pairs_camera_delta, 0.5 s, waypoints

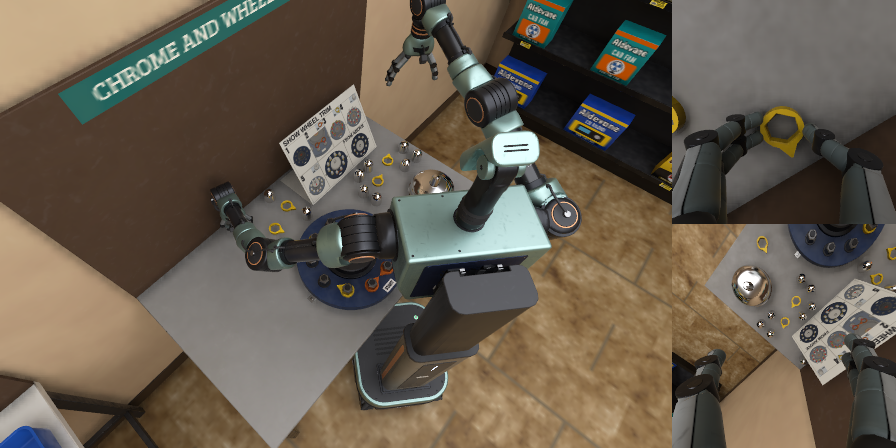R 239 -461 1177, 0 50 86, -99 10 -6, 126, tips 0 -75 146, 12 74 147, -12 74 147. L -378 17 1462, 0 50 87, -99 10 -6, 42, tips 0 29 145, 12 -30 146, -12 -30 146. Base. Camera 1292, 0 -50 -87

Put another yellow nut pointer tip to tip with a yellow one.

R: position x=-1 y=-1 z=+0 rotation rx=+0.0 ry=+0.0 rz=+0.0 | L: position x=+0 y=-19 z=-40 rotation rx=-0.1 ry=+0.0 rz=+0.0 grip=-16 thumb thumb_x=+0 thumb_y=-11 thumb_z=-2 index index_x=+0 index_y=+9 index_z=-1 middle middle_x=+0 middle_y=+9 middle_z=-1 | base forward=+0 left=+0 turn_left=+0.0
